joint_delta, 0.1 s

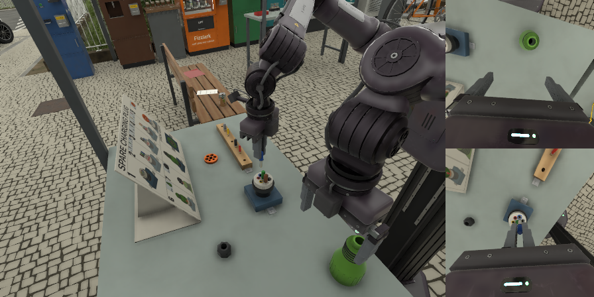R joints 126 14 -119 91 -70 35 32, 503 -52 170, 0 0 -100, -74 -67 0, 10. L joints 143 42 -130 113 -76 34 172, 444 221 204, 0 0 -100, -36 93 0, 110. Torso joints 703. Base. Camera 633 435 583, -5 -79 -62, -99 13 -9

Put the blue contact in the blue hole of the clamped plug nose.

R480501497505512479508490 L500499500499500500500500 B500500500
